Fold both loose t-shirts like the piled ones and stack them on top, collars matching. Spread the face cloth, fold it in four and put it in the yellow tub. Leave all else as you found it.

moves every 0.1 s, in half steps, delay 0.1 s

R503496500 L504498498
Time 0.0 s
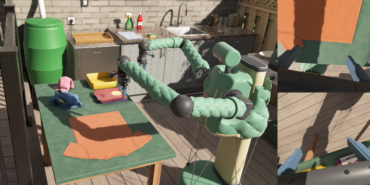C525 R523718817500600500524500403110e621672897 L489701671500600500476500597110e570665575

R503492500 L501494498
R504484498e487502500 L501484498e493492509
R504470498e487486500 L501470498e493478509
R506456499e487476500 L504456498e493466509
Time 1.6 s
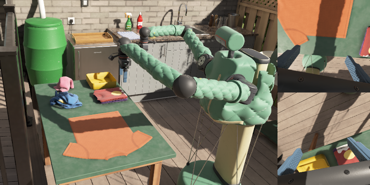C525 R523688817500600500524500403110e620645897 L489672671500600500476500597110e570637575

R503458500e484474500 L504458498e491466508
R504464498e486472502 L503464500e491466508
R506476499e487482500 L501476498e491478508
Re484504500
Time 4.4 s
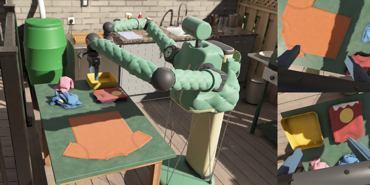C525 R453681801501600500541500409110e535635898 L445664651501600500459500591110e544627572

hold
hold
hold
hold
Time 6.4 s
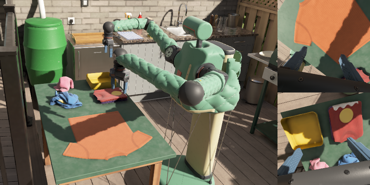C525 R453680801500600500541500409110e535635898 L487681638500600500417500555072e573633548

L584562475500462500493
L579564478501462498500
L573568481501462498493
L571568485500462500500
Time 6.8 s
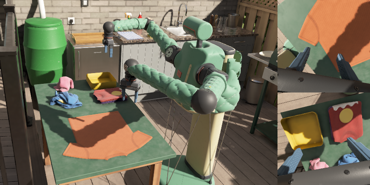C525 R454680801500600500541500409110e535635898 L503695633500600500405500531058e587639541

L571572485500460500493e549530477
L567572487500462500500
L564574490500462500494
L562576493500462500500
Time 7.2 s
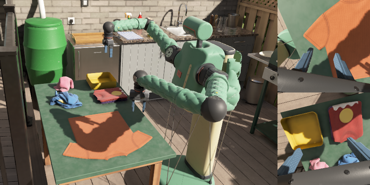C525 R454680801500600500541500409110e535635898 L517710631500600500400500503045e598645536

L559578493500462500495
L555584495500464500500e526542490
L549590496500468500497e523546490
L542592498500472500500e517546491
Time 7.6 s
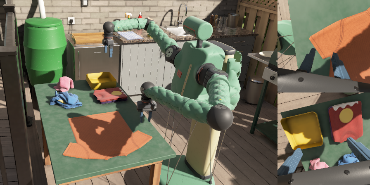C525 R454680801500600500541500409110e534635898 L528727630500600500403500477037e606654533

L538588500500474500500e508546496
Re485512496 L530572501500480500500e504536498
L520552501502486501500
L511528499
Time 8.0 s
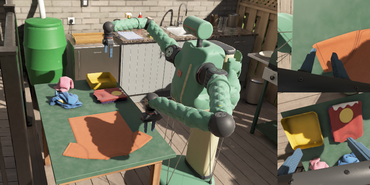C525 R454680801500600500541500409110e535634898 L535744630500600500408500461037e609662532

L506506499500496500497
L503498500500498500497
L503496500500500500500
L501496498
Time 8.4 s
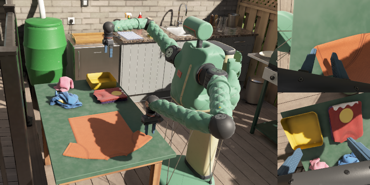C525 R454680801500600500541500409110e535635898 L535747630500600500409500459034e610665532

L501498498
hold
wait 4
L504496498
hold
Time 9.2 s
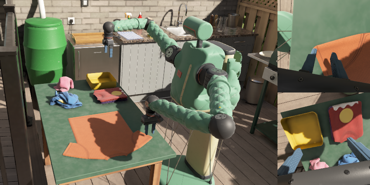C525 R454680801500600500541500409110e535635898 L535747630500600500409500459034e610665532

hold
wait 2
R503500500500502500500
R504504498500504500500e484526500
R504510498498506499500e484528500
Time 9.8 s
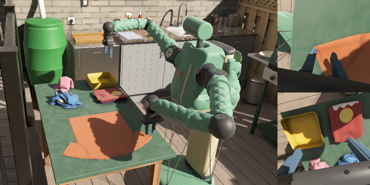C525 R453681801500600500540500408110e534635898 L536746630500600500409500459034e610665532

R504514495496510499500e483534499
R502518494496512499500e482540501
R503522490497514498500e476544499
R503528487497516498500e472548496
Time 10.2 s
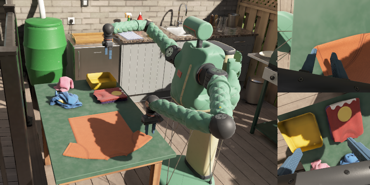C525 R453684800501600497534497406110e534639898 L536746630500600500409500459034e610665532

R501534483495520496500e471558498
R501536480494522498500e473564499
R501540476494524498500e470566496
R502544468494526495500e463566491
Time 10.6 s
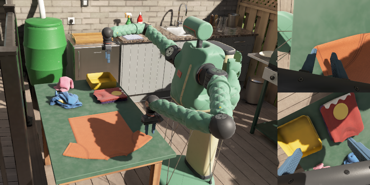C525 R453692796503600493519493402110e531646898 L536746630500600500409500459034e610665532

R501544463495526493500e459566488
R502546458495528493500e456568485
R503546451495528493500
R505546445495528493500
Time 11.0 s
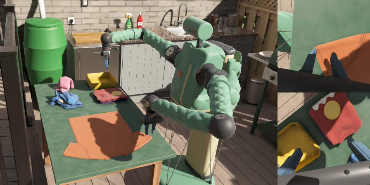C525 R453702789506599489499489401110e525657897 L536746630500600500409500459034e610665532

R506548438495528493500e447568473
R507548434496530492500e444560468
R509544428496530492500e443554465
R512544420499530492500e435558456
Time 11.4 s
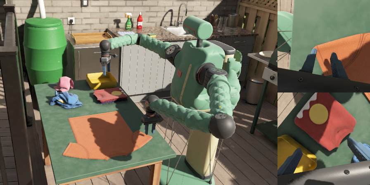C525 R454712777509598485479487403110e517668892 L536746630500600500409500459034e610664532

R513540416499530492500e435554453
R513538416501528493500e434542451
R517536414501528493500e434534448
R519530415502526494500e434526445
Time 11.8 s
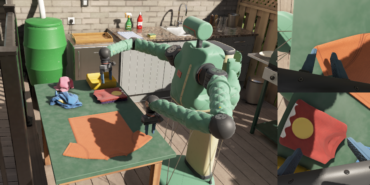C525 R456722759511598483458489410110e505677884 L536746630500600500409500459034e610665532

R523528416505526494500e432522441
R525524417507526495500e431520435
R525522417505526497500e434512435
R525520420505524497500e435504433
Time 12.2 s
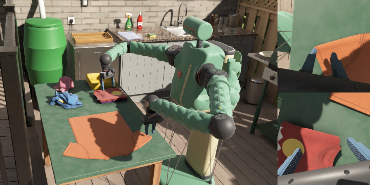C525 R460728742512598484442494419110e492681873 L536746630500600500409500459034e610665532

R527518427507524498500e438496433
R529516431508522499500e442492438
R528514436507522501500e444486433
R526514441507522501500e448484436
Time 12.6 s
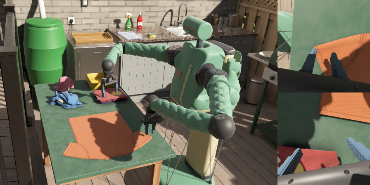C525 R466732727511599487429499430110e481680860 L536746630500600500409500459034e610664532

R525512449509522502500e452478439
R523512455508520503500e458480441
R522510459508518503500e459474442
R519510466508516503500e464472446
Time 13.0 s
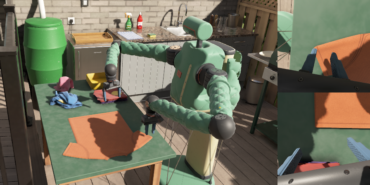C525 R470735717508599492419502441110e471676849 L536746630500600500409500459034e610664532

R518508471508516506500e467472448
R517506475508514506500e472478452
R513506480506514505500e475476457
R510506485505512504500e480480464
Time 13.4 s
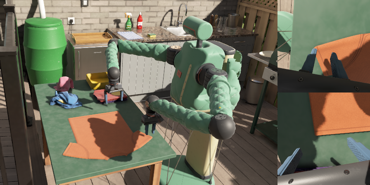C525 R474738711504600497413502450110e465670839 L536746630500600500409500459034e610664532

R510504487505510504500e482482471
R509498489503508502500e485480470
R508502493502508504500e489488476
R505500497e491494483
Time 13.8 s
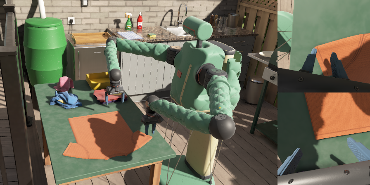C525 R475739708501600499410501457110e462665833 L536746630500600500409500459034e610665532

R504500498502502501500
R503498500502502501500
hold
hold
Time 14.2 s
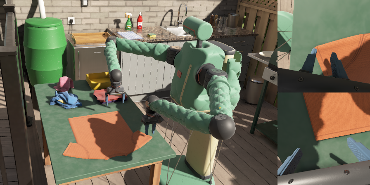C525 R476739708500600500409500459110e461664831 L536746630500600500409500459034e610665532

hold
hold
hold
R503496502
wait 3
R504518501500500500474 L502508504
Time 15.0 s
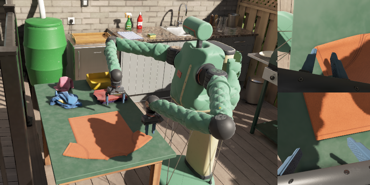C525 R476739708500600500409500459110e461663831 L536746630500600500409500459034e610665532

R507538501500500500460 L503518510
R510550500500500500460 L501526511
R511548499500500500460 L501526511500500500497
R513548500498500499460e496524486 L504526511
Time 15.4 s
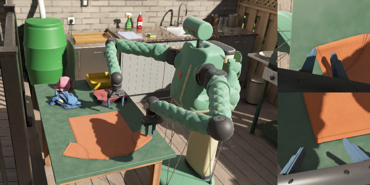C525 R477745708500600500409500459080e461667830 L536750631500600500409500459034e608667532

R510544500498500499470 L503522510
R507528501 L502512507
hold
R502498501
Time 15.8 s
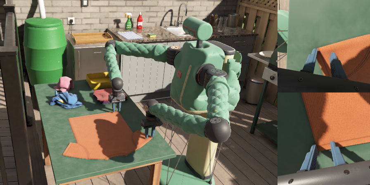C525 R479755707501600500409501459032e461671829 L536755633500600500409500459031e606669532

hold
hold
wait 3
L500498503
hold
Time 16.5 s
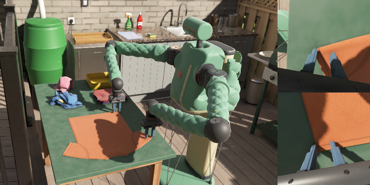C525 R479755707501600500409501459032e461671829 L536755633500600500409500459031e606669533

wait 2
R502498501 L502498501
R502500501 L502500501
R502502501 L502502501
R502504501 L502502501
R502504501 L502502501
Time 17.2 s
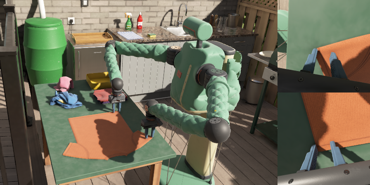C525 R479755707501600500409500459032e461671829 L536755633500600500409500459031e606670533

R502504501 L502502501
R502504501 L502504501
R502504501 L502504501
R502504501 L502502501
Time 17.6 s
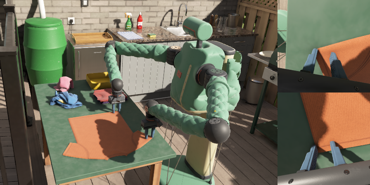C525 R479756707501600500409501459032e461672829 L536756633500600500409500459031e606670533

R502504501 L502502501
hold
L502500501
hold
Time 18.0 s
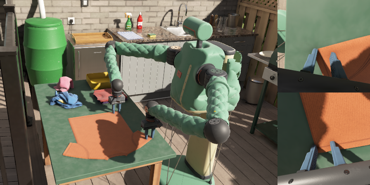C525 R479757707500600500409500459032e461672829 L536757633500600500409500459031e605671533

hold
L502500501
R502502501
L502502501
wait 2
R502504501
R502504501500500500495 L500502500500500500495
R500502500
R498502499500500500490 L498502499500500500490
R496502499 L496502499
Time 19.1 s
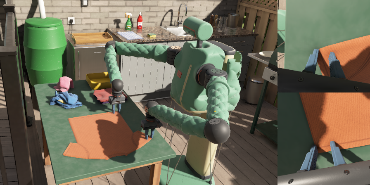C525 R478757707500600500409500459027e461673829 L536757633500600500409500459026e605671533

R497502500500500500494 L496502499500500500495
R496502499 L496502499
R498502499500500500495 L497502498498500499494
R497502498 L497502498
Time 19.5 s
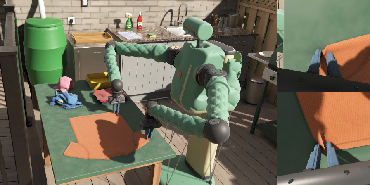C525 R477757707500600500409500459015e460673828 L535757632500600501409500459016e605671533

R497502500500500500497 L496502499499500502497
R497502500 L496502499
R498502499500500500495 L497502498500500500495
R497504498 L497504498
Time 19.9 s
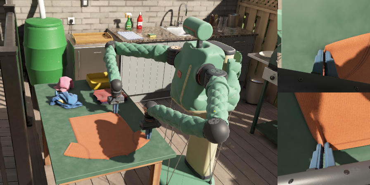C525 R477757707500600500409500459006e460673828 L534757632500600500409500459005e605671533

L496502499
R497502500
hold
hold
